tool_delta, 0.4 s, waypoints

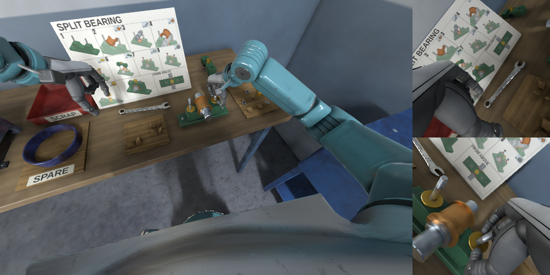R 36 377 409, 0 100 0, -50 0 87, 16, tips 16 24 107, 17 67 108, 6 44 63. L -293 268 288, 0 100 0, -1 0 -100, 40, tips 16 -9 124, 15 -84 126, 6 -43 74. Base. Camera 449, 0 85 53, 100 0 0

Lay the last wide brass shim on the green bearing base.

R500500517500500500497t500502499i501497499m500500500 L500500500500500500499t500500500i500500500m500500500 B500500500
